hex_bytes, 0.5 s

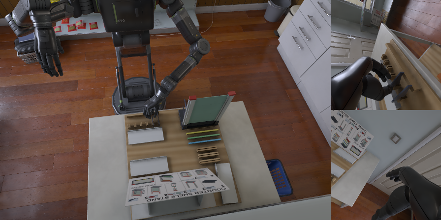R -390 664 574, 0 100 0, 15 0 -99, 96, tips 15 -12 123, 21 106 124, 4 106 125, -13 107 122, -28 104 102. L -30 1096 560, 8 84 -53, 99 0 14, 13, tips 15 -33 124, 24 -61 126, 6 -61 125, -10 -40 66, -21 -39 59. Base. Camera 1981, 4 88 48, 100 -4 0

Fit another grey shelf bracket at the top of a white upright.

8008008008008008000008008008008008008008008008008008008008008008008338018FF800800800DD7800800800800800800800800800800800800800800800800800800
